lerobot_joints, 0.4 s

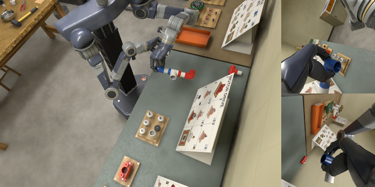R joints 8 31 -66 128 21 -66 -62, 341 143 213, 81 42 -41, -47 88 -3, 27, tips 15 23 124, 23 64 125, 5 67 125, -10 43 56, -22 42 51. L joints 35 77 -61 105 97 -70 -41, 430 -8 267, 31 -27 -91, 19 96 -22, 25, tips 17 -23 124, 24 -64 125, 7 -63 125, -10 -43 56, -22 -42 51. Torso joints 558. Base. Camera 886 -389 1072, -45 22 -87, 68 72 -16
{"right_j1.pos": 7.9, "right_j2.pos": 30.9, "right_j3.pos": -66.1, "right_j4.pos": 127.7, "right_j5.pos": 21.4, "right_j6.pos": -65.6, "right_j7.pos": -61.9, "right_grip.pos": 29, "right_thumb_x.pos": 15.2, "right_thumb_y.pos": 22.9, "right_thumb_z.pos": 124.1, "right_index_x.pos": 23.4, "right_index_y.pos": 63.9, "right_index_z.pos": 125.1, "right_middle_x.pos": 5.4, "right_middle_y.pos": 66.7, "right_middle_z.pos": 124.7, "right_ring_x.pos": -10.2, "right_ring_y.pos": 42.5, "right_ring_z.pos": 55.6, "right_little_x.pos": -22.0, "right_little_y.pos": 41.8, "right_little_z.pos": 50.6, "left_j1.pos": 35.3, "left_j2.pos": 76.7, "left_j3.pos": -60.6, "left_j4.pos": 105.0, "left_j5.pos": 97.3, "left_j6.pos": -69.8, "left_j7.pos": -40.6, "left_grip.pos": 26, "left_thumb_x.pos": 16.7, "left_thumb_y.pos": -23.3, "left_thumb_z.pos": 124.4, "left_index_x.pos": 23.9, "left_index_y.pos": -63.8, "left_index_z.pos": 125.4, "left_middle_x.pos": 7.3, "left_middle_y.pos": -63.4, "left_middle_z.pos": 125.1, "left_ring_x.pos": -10.0, "left_ring_y.pos": -43.3, "left_ring_z.pos": 55.9, "left_little_x.pos": -21.9, "left_little_y.pos": -42.1, "left_little_z.pos": 50.6, "t1.pos": 557.7, "forward.pos": 0.0, "left.pos": 0.0, "turn_left.pos": 0.0}

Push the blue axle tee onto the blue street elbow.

{"right_j1.pos": 38.2, "right_j2.pos": 6.0, "right_j3.pos": -78.0, "right_j4.pos": 132.1, "right_j5.pos": 33.2, "right_j6.pos": -56.8, "right_j7.pos": -105.4, "right_grip.pos": 13, "right_thumb_x.pos": 18.1, "right_thumb_y.pos": 54.3, "right_thumb_z.pos": 113.5, "right_index_x.pos": 21.1, "right_index_y.pos": 47.1, "right_index_z.pos": 119.2, "right_middle_x.pos": 5.2, "right_middle_y.pos": 51.8, "right_middle_z.pos": 118.7, "right_ring_x.pos": -10.3, "right_ring_y.pos": 42.8, "right_ring_z.pos": 55.3, "right_little_x.pos": -21.6, "right_little_y.pos": 41.8, "right_little_z.pos": 50.5, "left_j1.pos": 35.2, "left_j2.pos": 77.0, "left_j3.pos": -60.4, "left_j4.pos": 104.9, "left_j5.pos": 97.4, "left_j6.pos": -70.0, "left_j7.pos": -40.6, "left_grip.pos": 11, "left_thumb_x.pos": 19.2, "left_thumb_y.pos": -56.2, "left_thumb_z.pos": 113.3, "left_index_x.pos": 21.0, "left_index_y.pos": -44.6, "left_index_z.pos": 118.2, "left_middle_x.pos": 6.2, "left_middle_y.pos": -50.4, "left_middle_z.pos": 119.3, "left_ring_x.pos": -10.3, "left_ring_y.pos": -42.8, "left_ring_z.pos": 55.6, "left_little_x.pos": -21.6, "left_little_y.pos": -42.1, "left_little_z.pos": 50.5, "t1.pos": 556.7, "forward.pos": 0.0, "left.pos": 0.0, "turn_left.pos": 0.0}
